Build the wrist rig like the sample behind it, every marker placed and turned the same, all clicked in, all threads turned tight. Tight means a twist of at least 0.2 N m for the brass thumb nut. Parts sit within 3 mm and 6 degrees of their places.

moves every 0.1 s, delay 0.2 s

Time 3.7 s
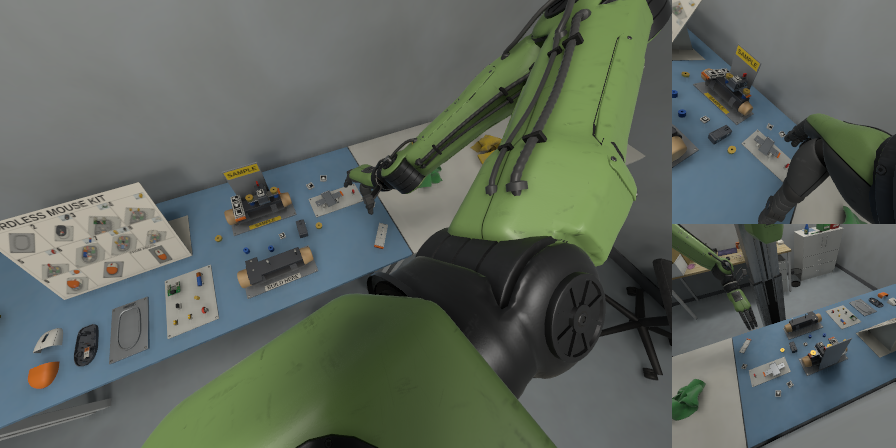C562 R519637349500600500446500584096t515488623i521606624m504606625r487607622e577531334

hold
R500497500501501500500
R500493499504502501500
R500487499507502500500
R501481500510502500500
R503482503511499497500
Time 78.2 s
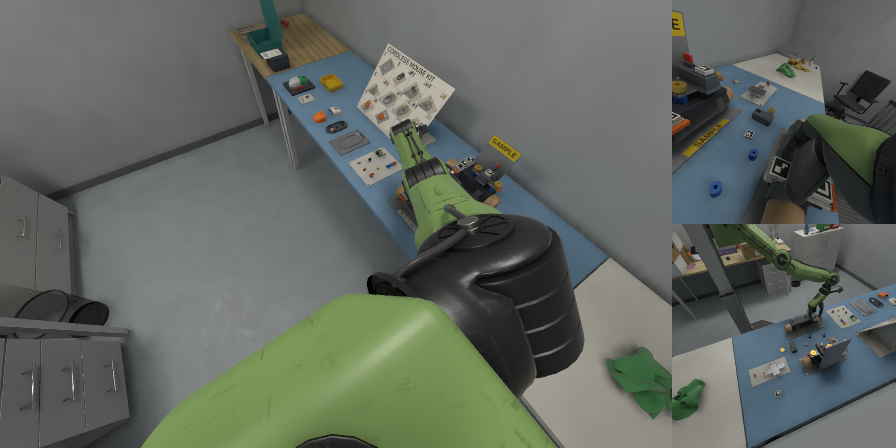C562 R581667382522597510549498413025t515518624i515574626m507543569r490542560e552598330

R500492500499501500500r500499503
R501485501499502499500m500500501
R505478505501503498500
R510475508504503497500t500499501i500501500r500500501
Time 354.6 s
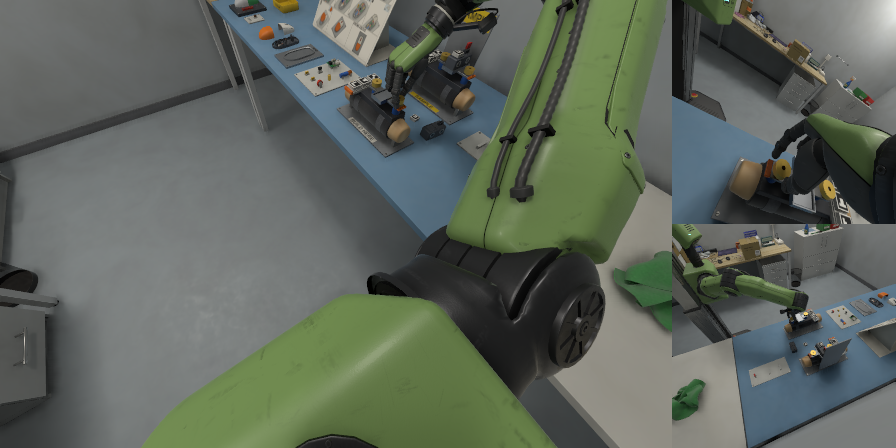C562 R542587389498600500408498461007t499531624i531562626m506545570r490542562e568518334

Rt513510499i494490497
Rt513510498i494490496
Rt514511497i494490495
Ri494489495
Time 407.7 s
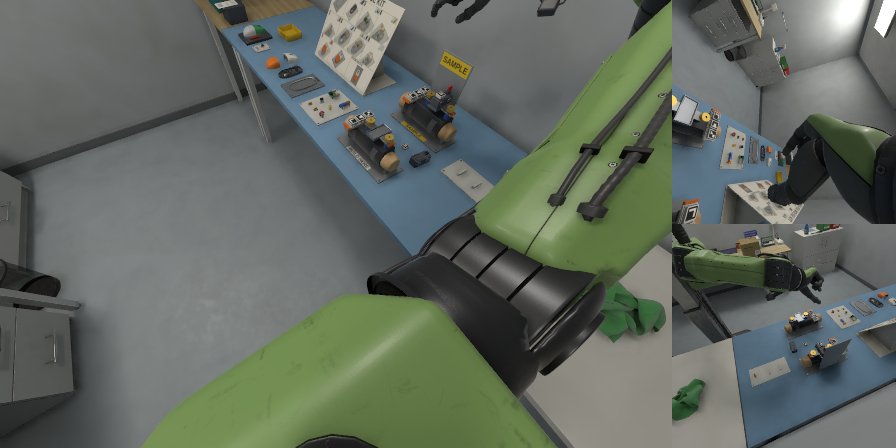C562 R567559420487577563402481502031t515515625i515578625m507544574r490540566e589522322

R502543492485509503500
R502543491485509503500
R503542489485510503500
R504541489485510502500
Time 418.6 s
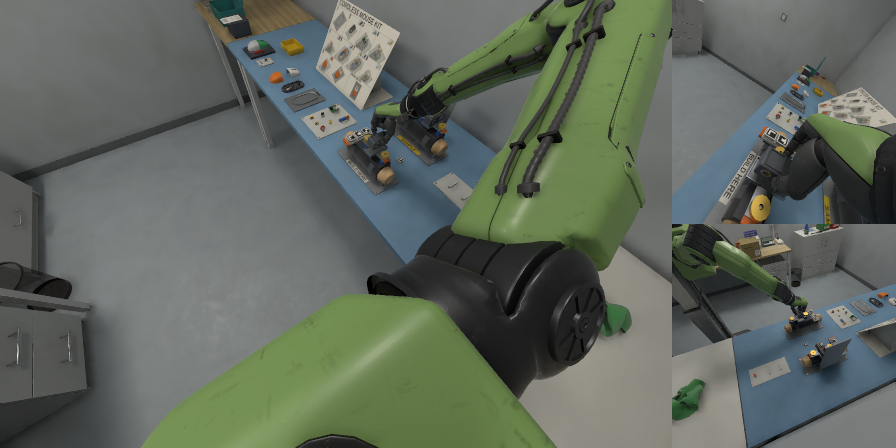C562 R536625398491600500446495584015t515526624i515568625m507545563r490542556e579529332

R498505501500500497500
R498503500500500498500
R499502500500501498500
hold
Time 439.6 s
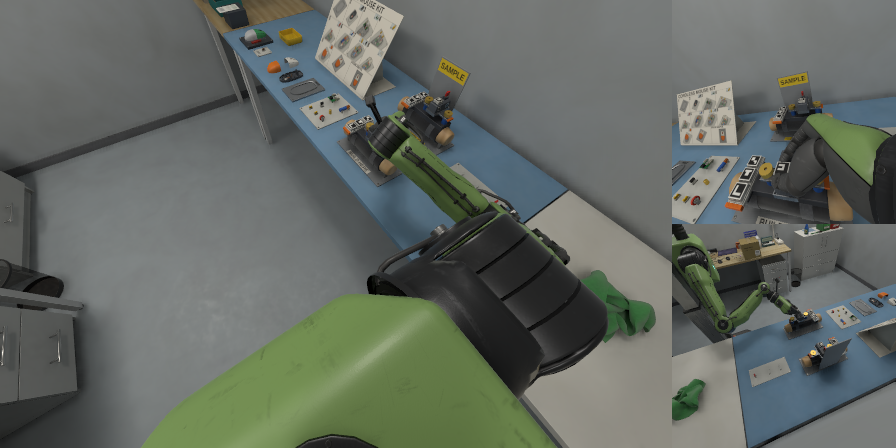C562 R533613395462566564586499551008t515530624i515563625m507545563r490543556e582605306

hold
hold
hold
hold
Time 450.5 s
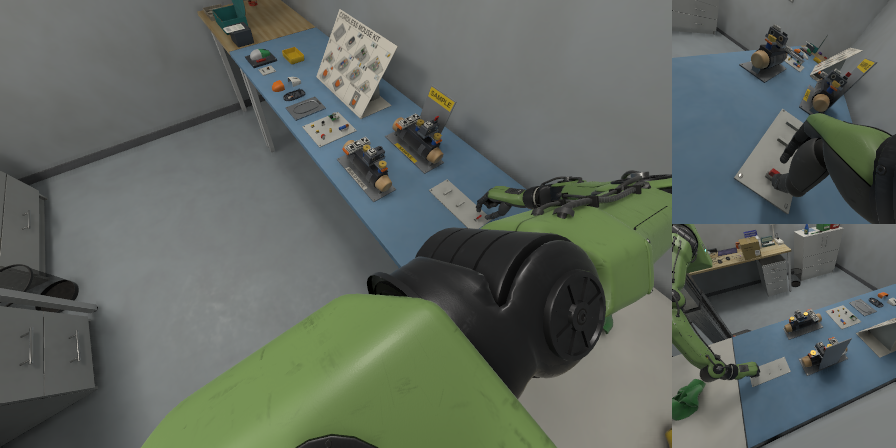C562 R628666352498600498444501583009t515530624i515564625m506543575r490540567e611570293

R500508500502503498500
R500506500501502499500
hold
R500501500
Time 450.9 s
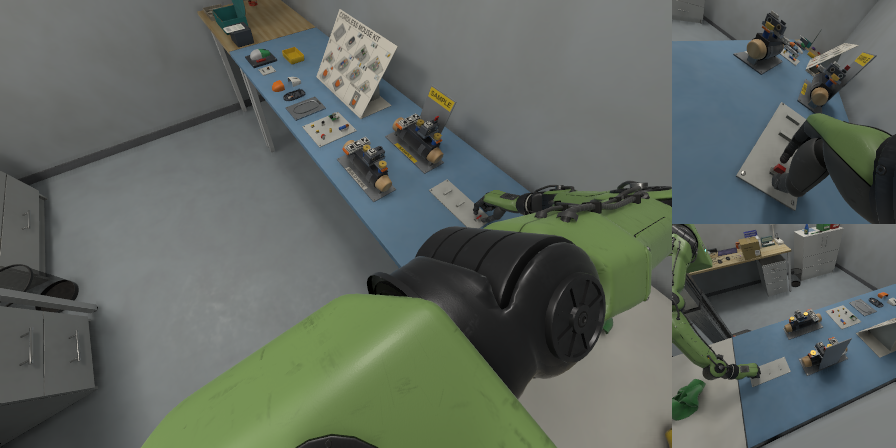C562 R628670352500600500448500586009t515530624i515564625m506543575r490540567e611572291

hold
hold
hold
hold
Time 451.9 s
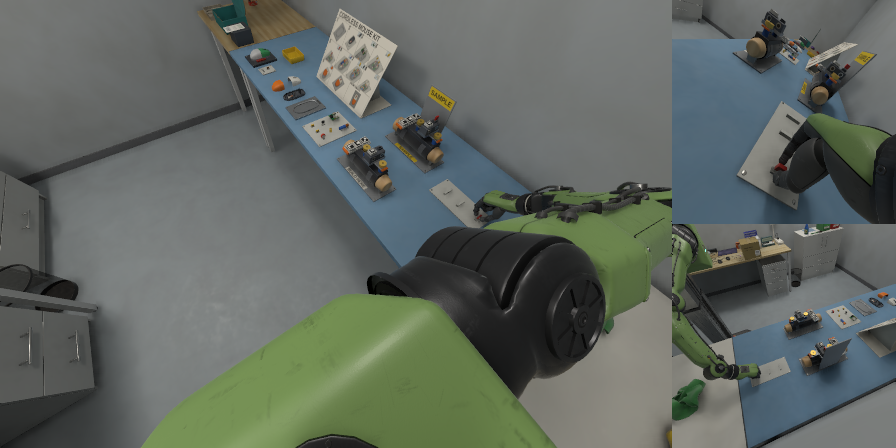C562 R628670352500600500448500586002t515535624i516560625m506543575r490540567e611572291

Rt500504500i501496500
Rt500501499i500498499
Rt500506498i500494498m500500498r500500498
Rt501511496i502490496m500500497r500500497
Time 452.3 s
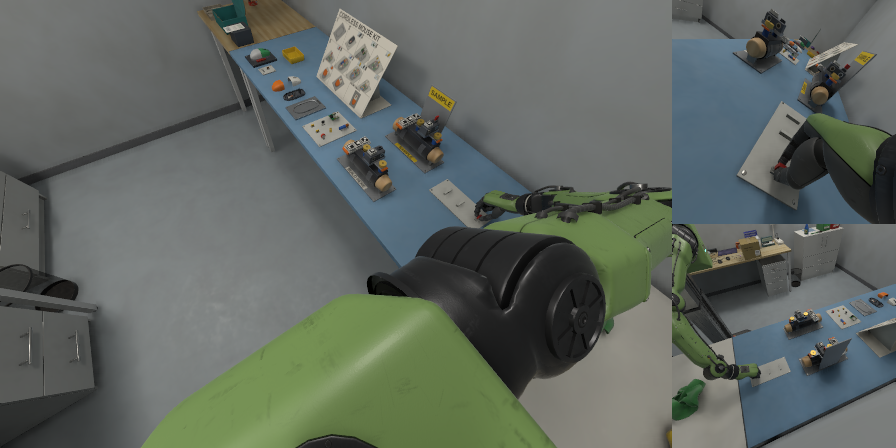C562 R628670352500600500448500586000t515538625i516557626m506543575r490540567e611572291

Rt501513496i502489496m500500497r500500497
Ri502488496m500500497r500500497
R500497500500499500500t501512496m500500497r500500497
R500491500499497501500m500500497r500500497
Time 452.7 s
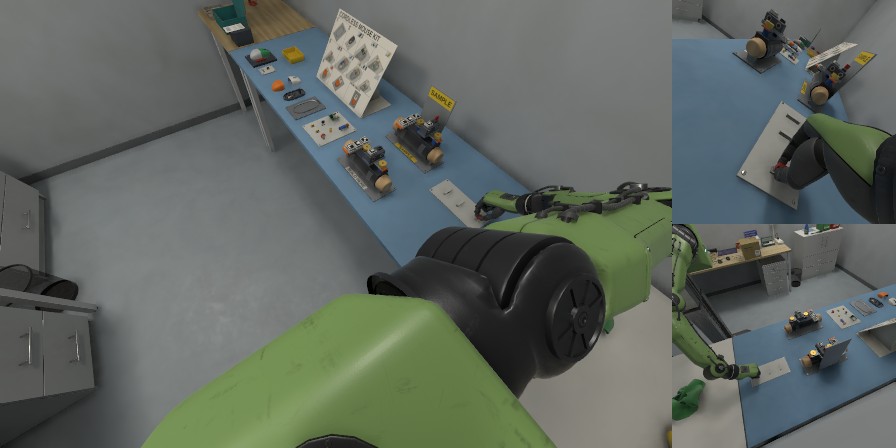C562 R628670352500600500448500586000t515539624i517555625m506544572r490540564e611572291

R498482504497494503500i502488495m500500497r500500497
R495474510497492504500
R490470520497491504500m500500497r500501497
R483467529499492503500
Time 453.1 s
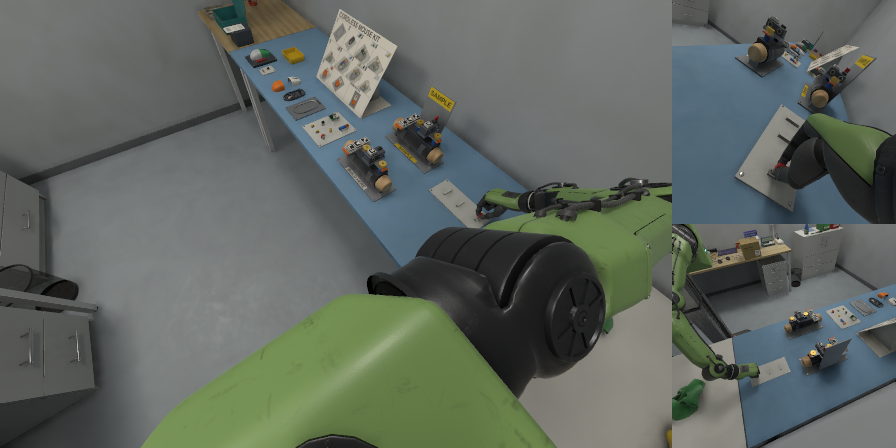C562 R628665353497600498443500582000t515539624i517555625m506544568r490540560e611569295

R476467536500493503500t502512496m500500497
R473468538500494502500r500501499
R471469537500494501500
R470470535501494501500m500501498r500501499
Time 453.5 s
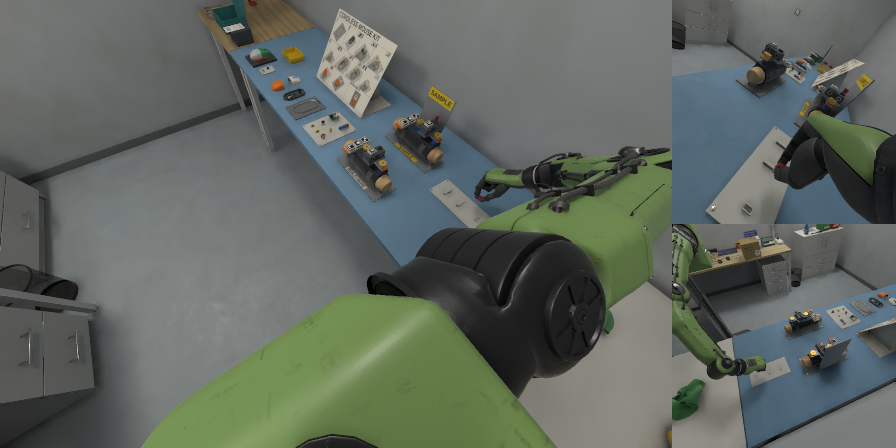C562 R622653363494600496435499576000t515539624i517555625m506544565r490541557e609563302

R469470534501495501500
R468469533500495501500
R466468531500494500500
R465467529500494500500
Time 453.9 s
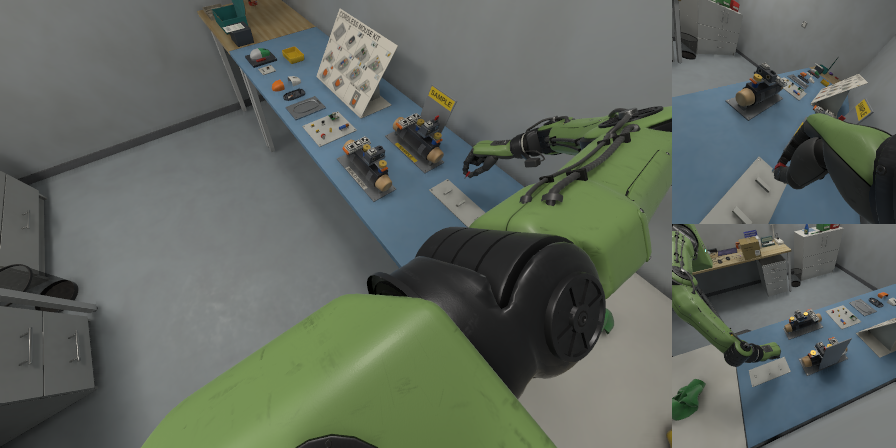C562 R609641378493600496429498571000t515539624i517555625m506545563r490542556e604556312

R463468527500495500500
R460471526500496500500
R457477524
R453485522500501499500
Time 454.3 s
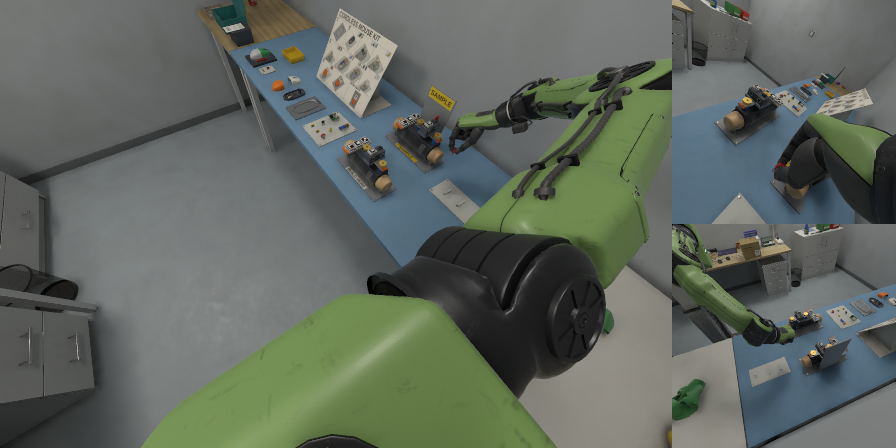C562 R593626392493600494423498564000t515539624i517555625m506545562r490542556e595545322

R449494519501505499500
R447502515501508499500
R446506510501509499500
R446506505502510500500
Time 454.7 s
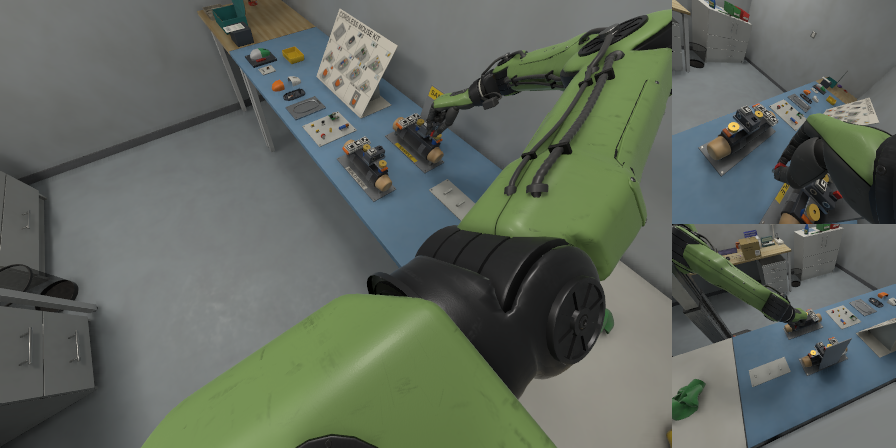C562 R575621400494600494424499565000t515539624i517555625m506545562r490542556e589539327

R447505501503510500500
R451505497503510500500
R460506494502510500500
R471507494502509499500
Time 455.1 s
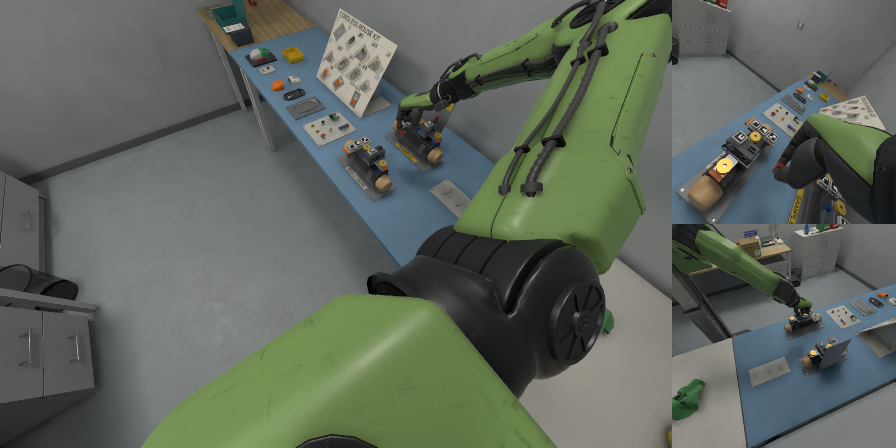C562 R553623403495600497434499575000t515539624i517555625m506545562r490542556e583532331

R483508496501507498500
R492509497501505498500
R498509498500504497500
R500508500500503497500
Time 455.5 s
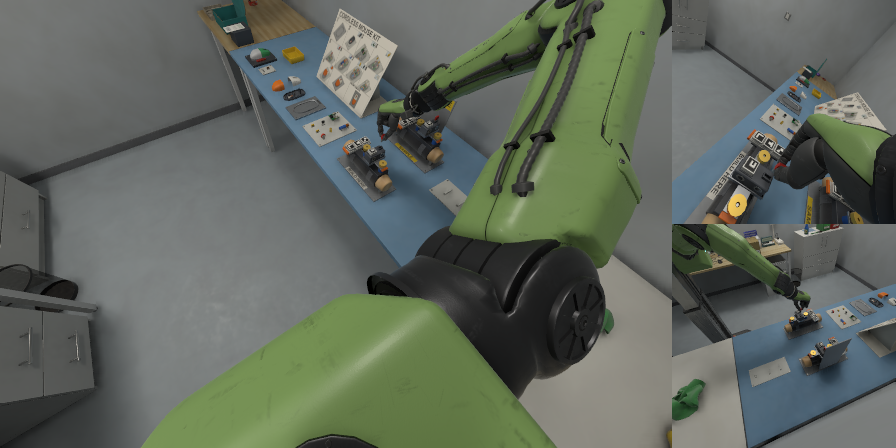C562 R540626401496600500444498583000t515539624i517555625m506545562r490542556e577529334

R500505500
R499503500
R500501500500500500500
hold
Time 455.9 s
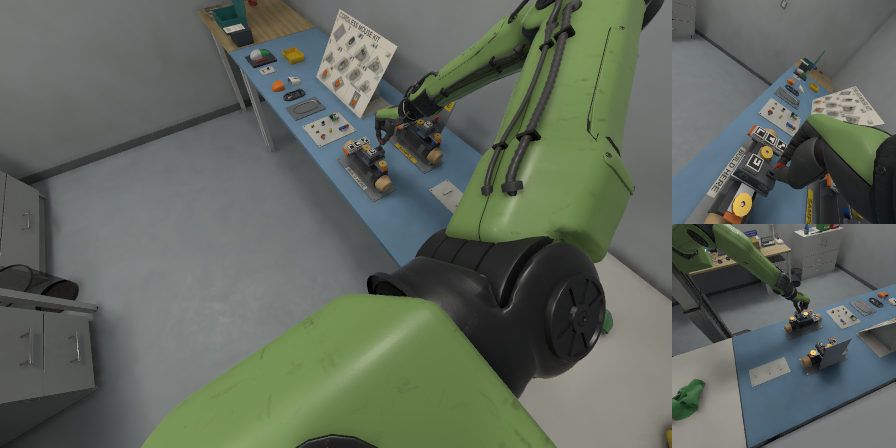C562 R540630401500600500448500585000t515539624i517555625m506545562r490542556e574529335

hold
hold
R500500500501502500500t503512496i501489496r500501500
R501500500502504501500
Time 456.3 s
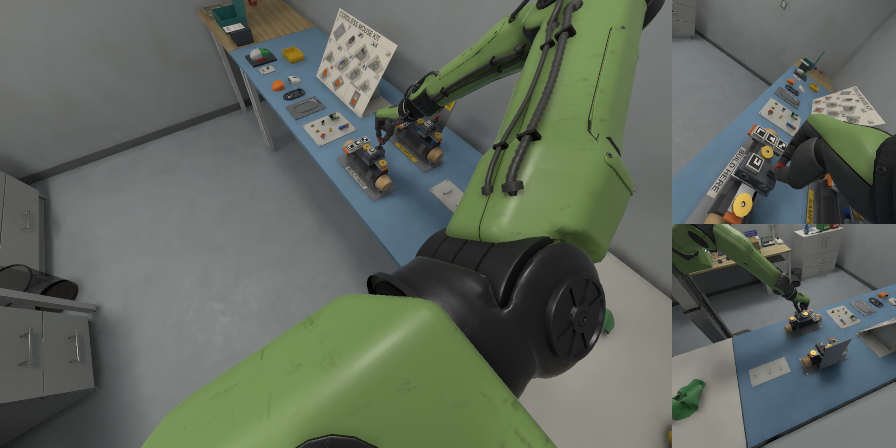C562 R540630401500600500448500585000t515539624i517555625m506545562r490542556e573529335

R501500500502504501500
R501500500502504501500
R501500500502504500500
R500500500501503500500
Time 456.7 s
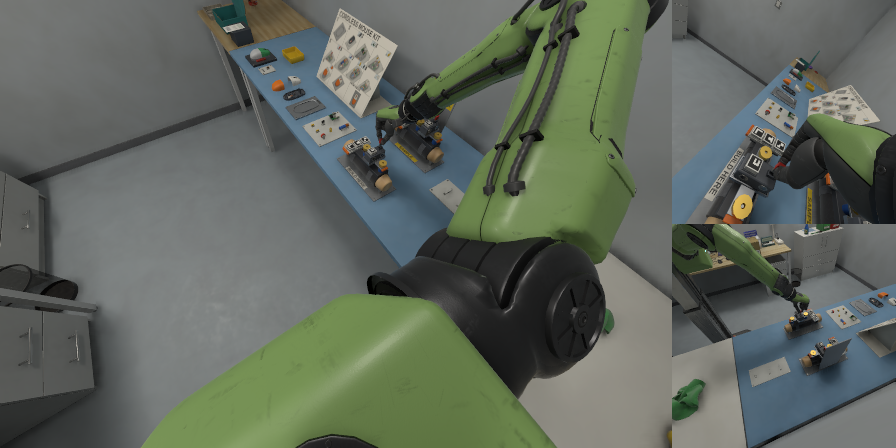C562 R540630401499600502451497587000t516539624i516555625m506545562r490543556e574529335

R500500499501502500500
hold
R500500500500501501500
R500500500
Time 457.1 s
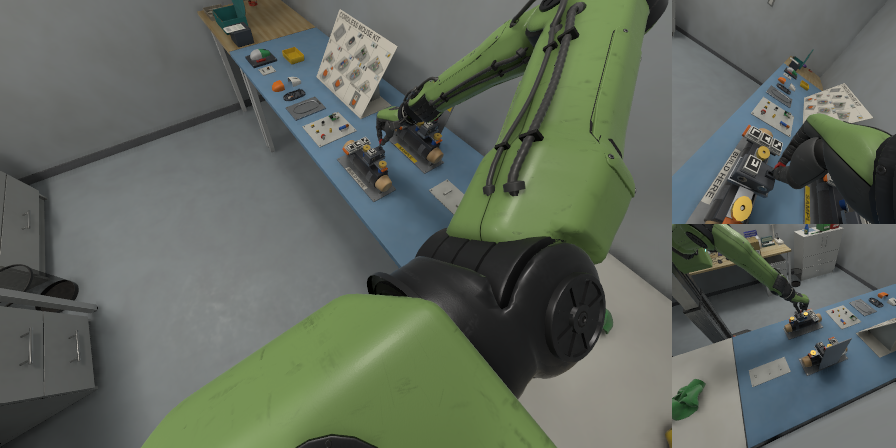C562 R540631401498600505455495589000t516539624i516555625m506545562r490543556e575529335

hold
hold
hold
R500498500501498500500
R500496500501496500500
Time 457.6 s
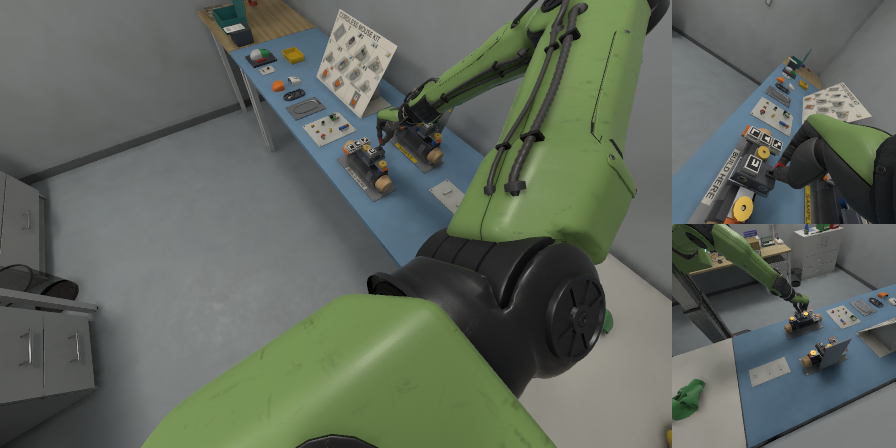C562 R540631401498600504456495590000t516539624i516555625m506545562r490543556e575529335

R499493500500494500500
R499492500500493500500
R499493500500493500500
R500494500500494500500
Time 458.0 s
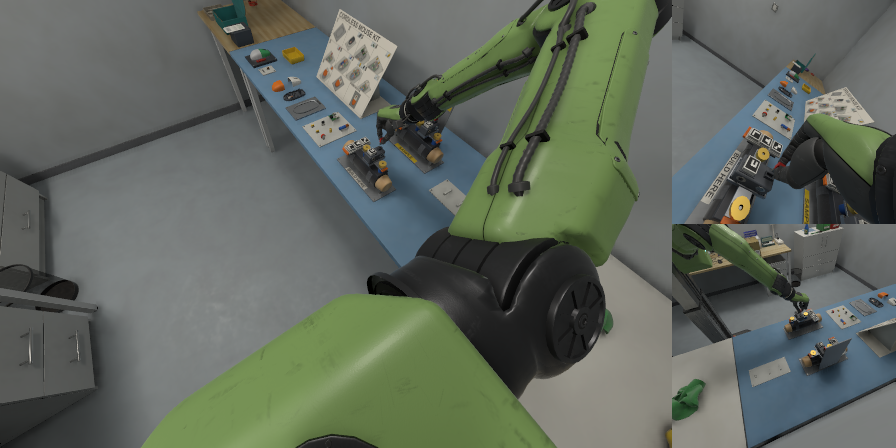C562 R540628401498600505449495586000t516539624i516555625m506545562r490543556e577529334

R500496500500496500500
R500497500500497501500t501512496
R500497500
R500498500501498500500
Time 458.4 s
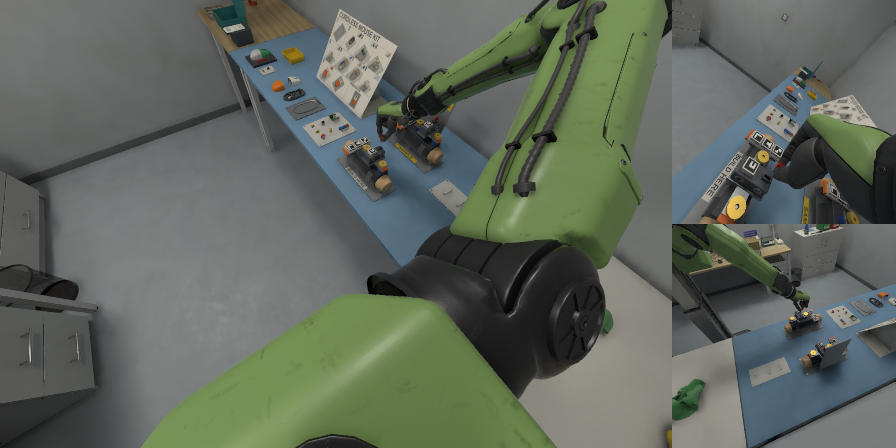C562 R540626401497600505444495583000t516539624i516555625m506545562r490543556e578529333

hold
hold
hold
R500499500
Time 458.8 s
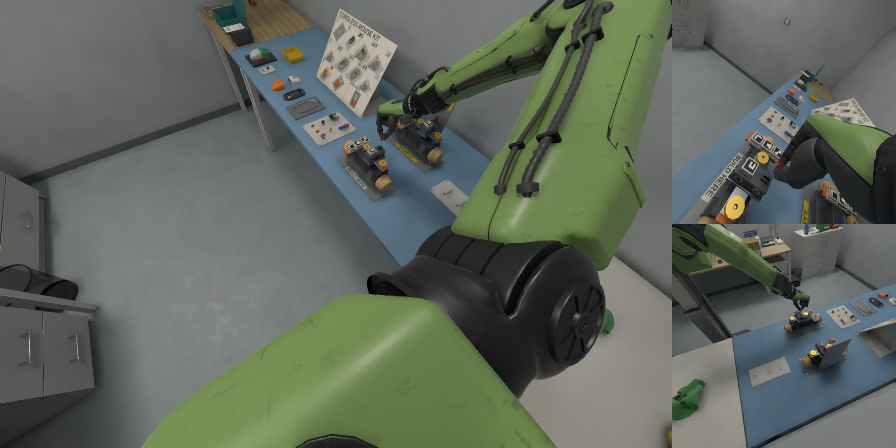C562 R540625401497600506442494581000t516539624i516556625m506545562r490543556e579529332

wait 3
R499502499
R500508499e499507501
R500515500e499515500
R500516501e500517500
R499510501e499511500
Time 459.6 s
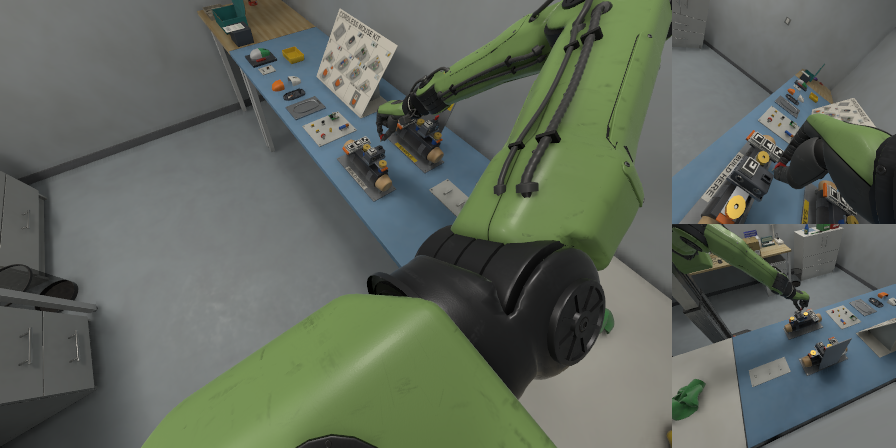C562 R540626401497600505442494581000t516539624i516556625m506545562r490543556e579530332

hold
hold
R500499499
hold
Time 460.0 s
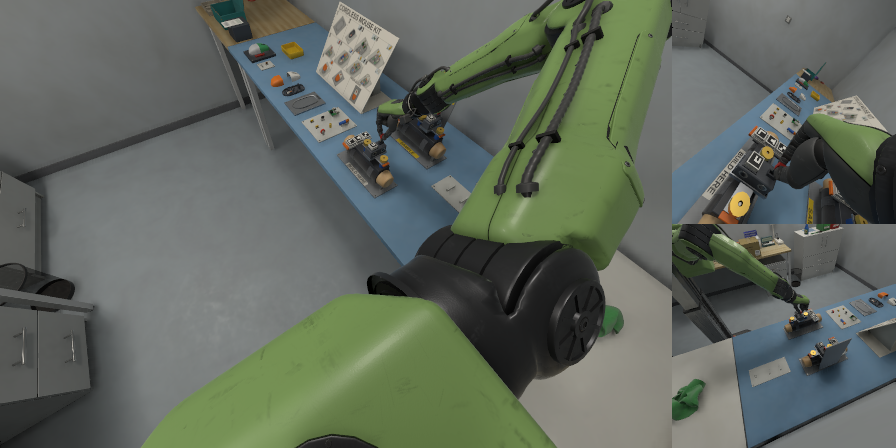C562 R540625401497600505442494581000t516539624i516556625m506545562r490543556e579529332

hold
hold
hold
hold
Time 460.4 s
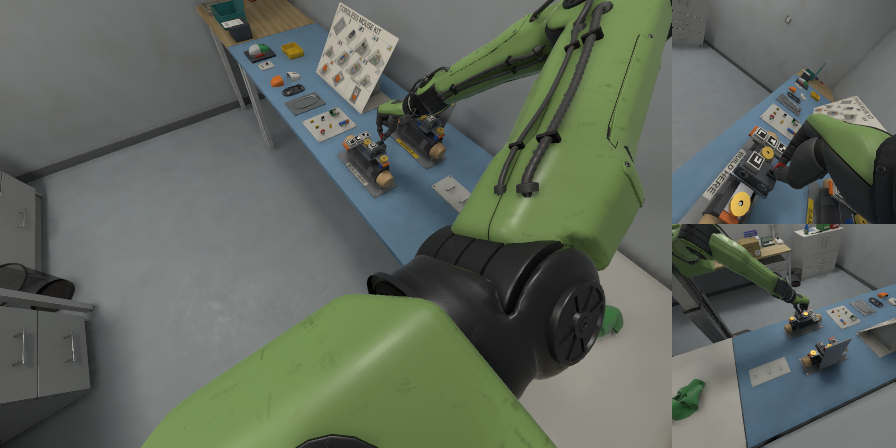C562 R540625401497600506442494581000t516539624i516556625m506545562r490543556e579529332

hold
R500501500
R500502500
R500503500
R500503500
R499503500
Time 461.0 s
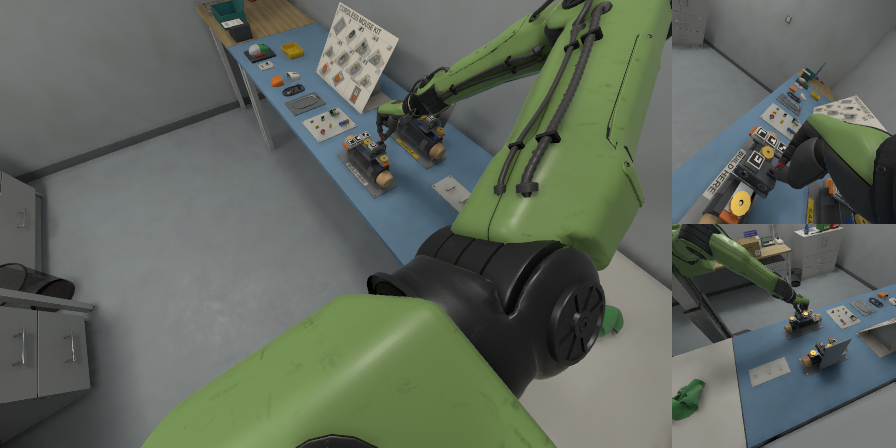C562 R540626401497600506442494581000t516539624i516556625m506545562r490543556e579529332

R499503500
hold
hold
hold
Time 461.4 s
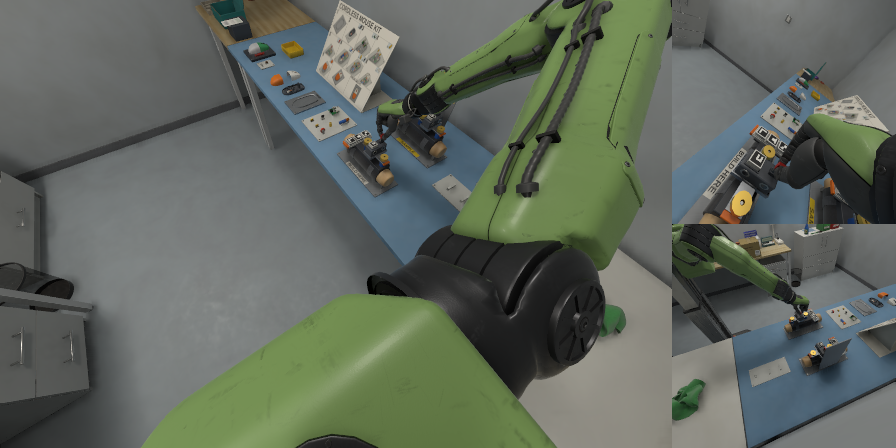C562 R540625402497600506442494581000t516539624i516555625m506545562r490543556e579529332

hold
hold
hold
R500503500499500500500t502521491i504479490m500500501r500500501
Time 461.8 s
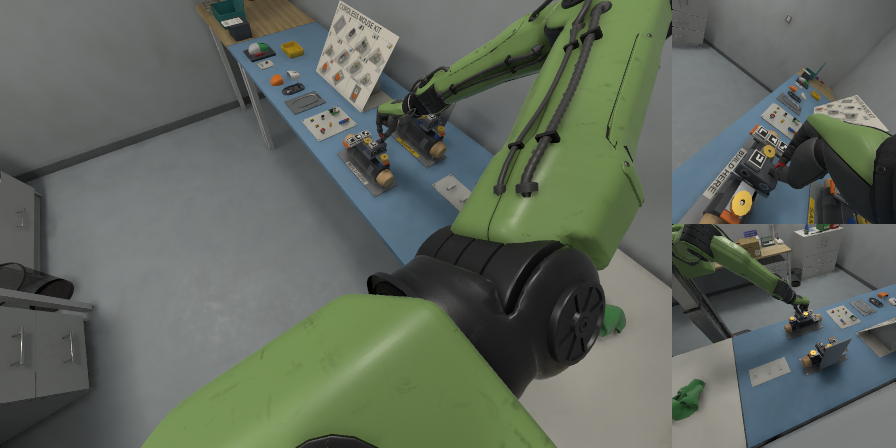C562 R540625402497600506442494581000t516539624i516555625m506545562r490543556e579529332

R500504500499501499500t504532483i507468482
R500505500t504535480i507466479
Ri507465479r500500499
R501504499t504534481
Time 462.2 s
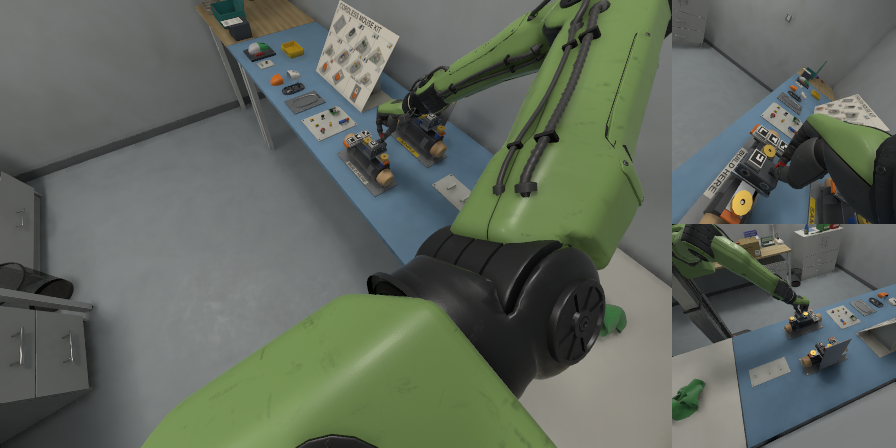C561 R540626402498600505443495582000t516540624i516555625m506545563r490543557e577529333

Ri507465478m500500499
hold
hold
hold
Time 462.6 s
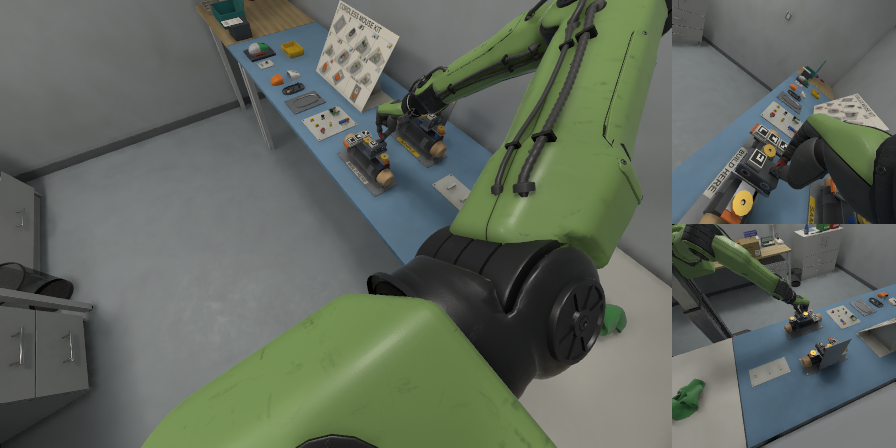C561 R540626402498600505443495582000t516541623i517555625m506545563r490543556e578529334

R501505498
R502507496499500499500
R502508496
R502509496
R502509497499500500500
R503508497
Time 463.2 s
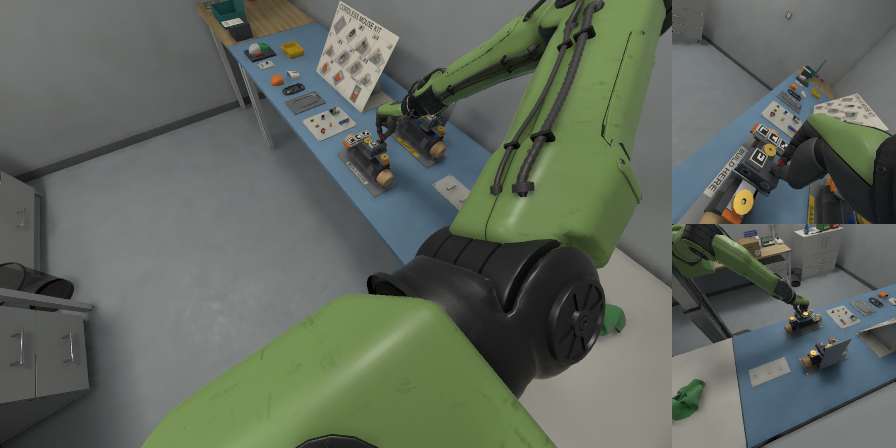C561 R540626402499600505443495582000t516541623i516556625m506545562r490543556e577529334

hold
hold
hold
R504508497
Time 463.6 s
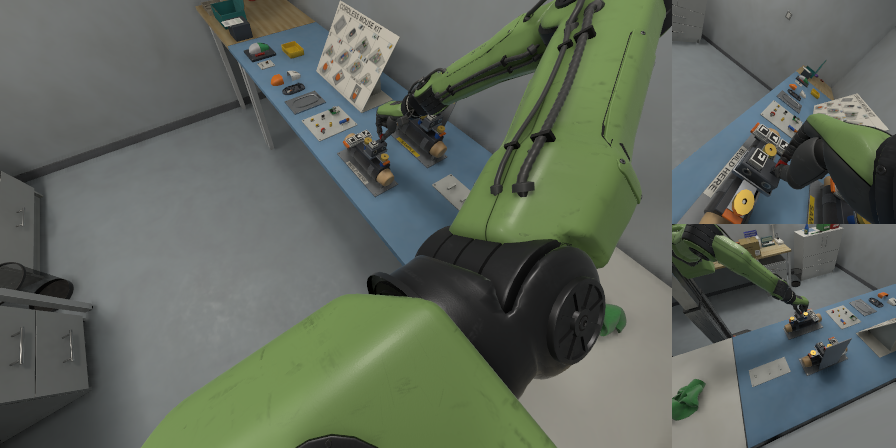C561 R540626402499600506443495582000t516542623i516556625m506545562r490543556e578529334

R505509496
R506510496
hold
R505510496
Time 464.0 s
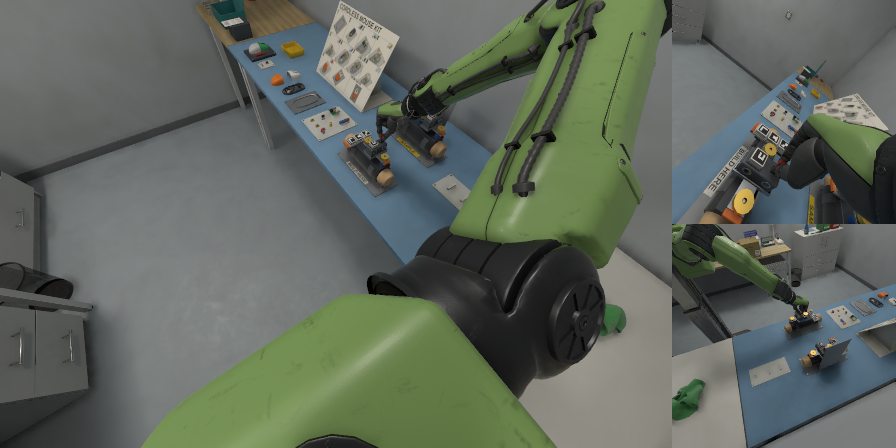C561 R541626402499600506443495582000t516542623i516556625m506545562r490543556e578529334

hold
R504510496498500499500
hold
hold
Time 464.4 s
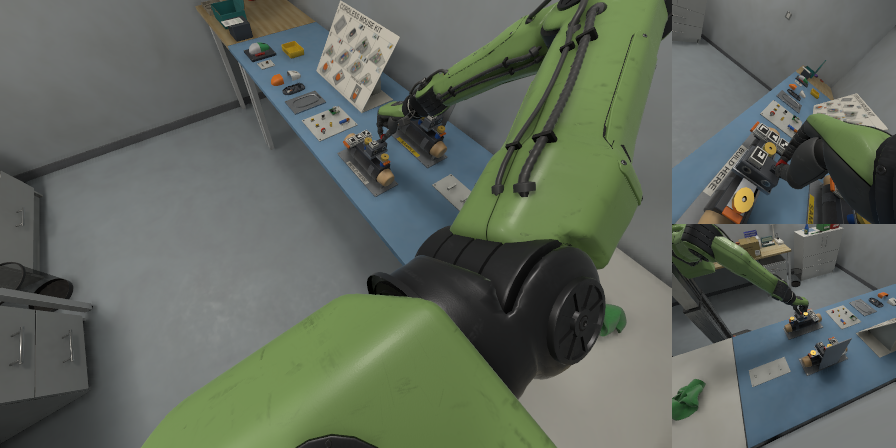C561 R541627402499600506443494582000t516543623i516557625m506545562r490543556e579529334

hold
R505510495
R505511495
R505511495
hold
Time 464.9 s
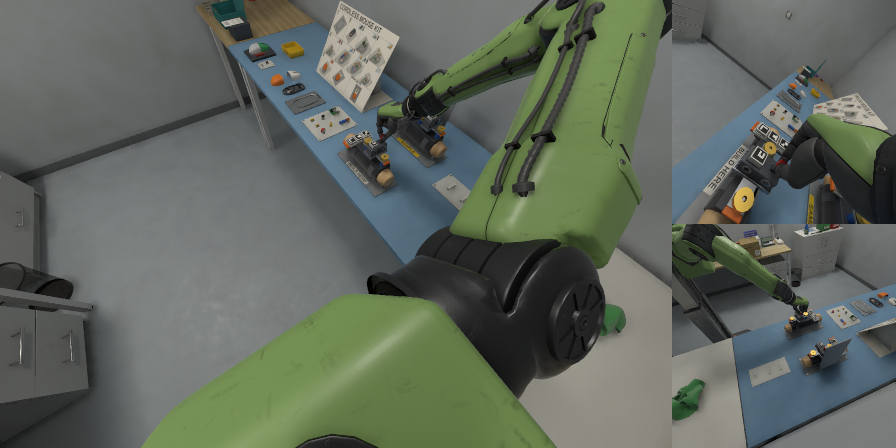C561 R541627402500600506443495582000t516543622i516557626m506545562r490543556e578529334

hold
hold
hold
hold
hold
hold
R505511495
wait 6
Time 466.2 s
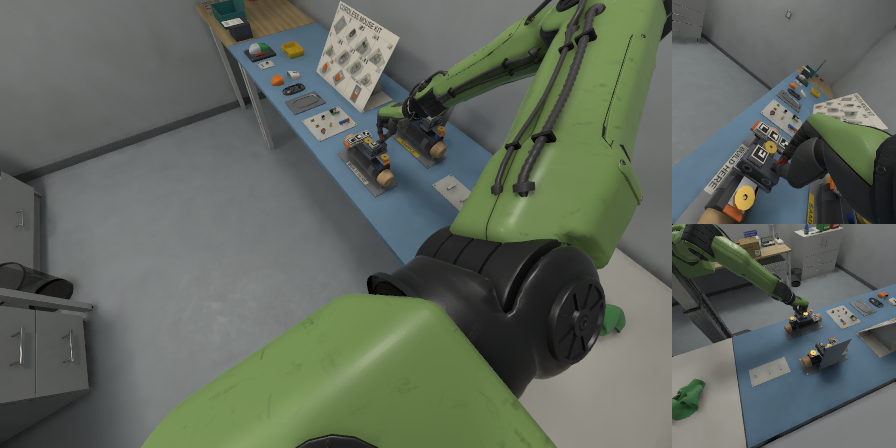C561 R541627401499600506443495582000t516545622i516559626m506545562r490543556e579529334

hold
R505511495
R505512495
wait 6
R502509497t503523488i506466483
R500506499t502518492i505470487
R498504501t502515493i504474489
R498503502t502513494i504477491
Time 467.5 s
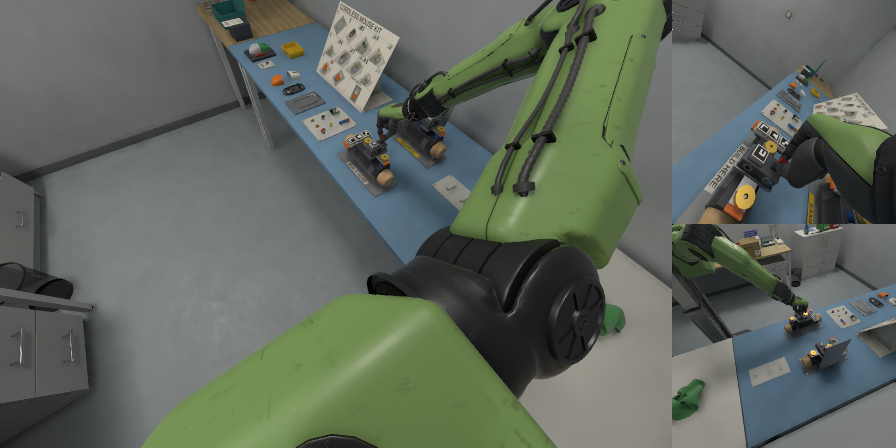C561 R541627401500600506443495582000t516545622i516559626m506545562r490543556e578529334

R498503501t501513495i503481493
Rt501512495i503483494
Rt501512496i502486495
R499503499
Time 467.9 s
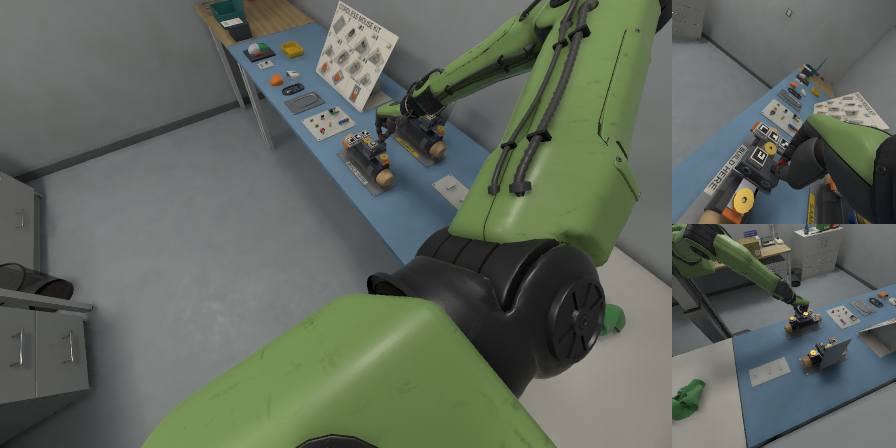C561 R540627402500600505443496582000t516541623i516557626m506545562r490543556e576528334

Rt501512496i502487495
R500503499t501512496i502488496
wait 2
R501504498500500501500
R502504497
R501504497500499501500
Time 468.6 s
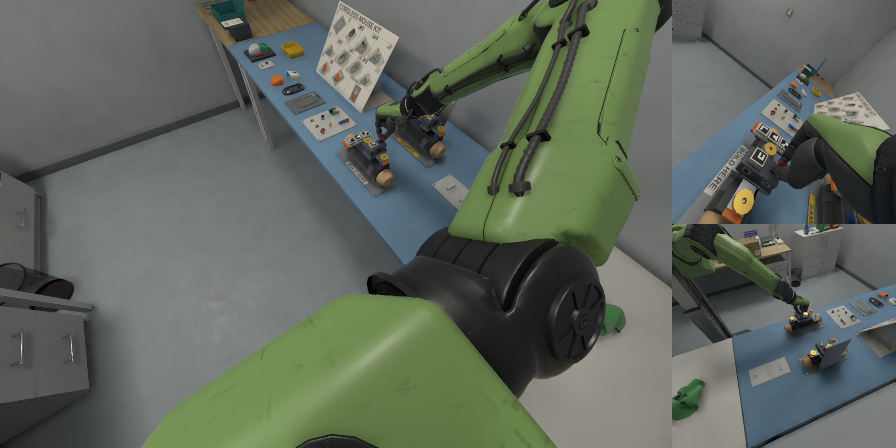C561 R540627402500600505443496582000t515541623i516557626m506545562r490543556e576528334

hold
hold
hold
hold
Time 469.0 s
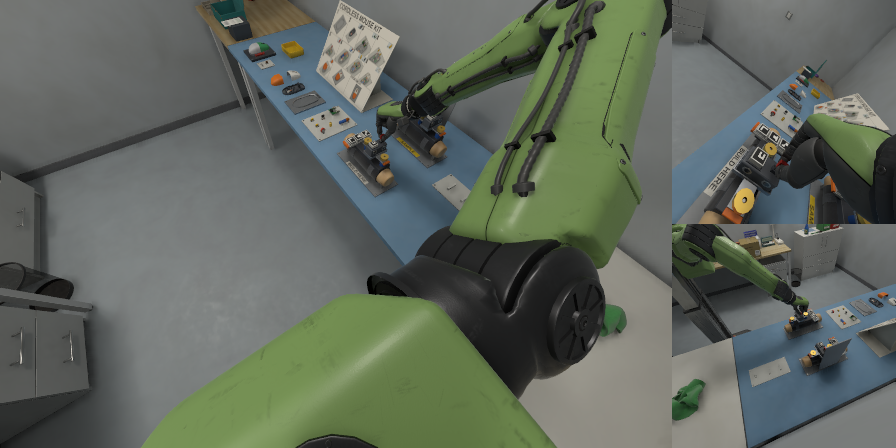C561 R540627402499600506443495582000t515542623i516558626m506545562r490543556e578529333

R501504496499500501500
R502504495499499501500t501510496
R502504495499499501500
Rt501510496
hold
